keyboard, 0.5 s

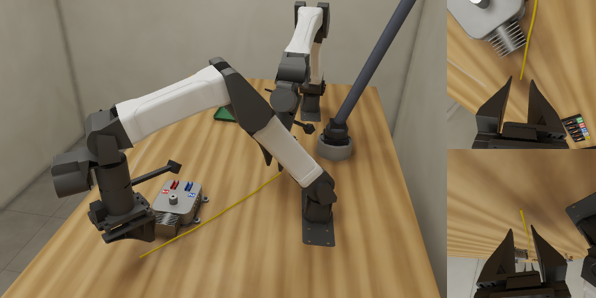R 132 567 879, -31 89 -32, 74 1 -67, 36. L -161 548 602, 2 100 2, 60 0 -80, 36. Camera 605, -1 51 86, 100 1 0

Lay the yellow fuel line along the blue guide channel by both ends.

R> d1 f7 i1 x6 L> a1 f7 s1 q1 x6
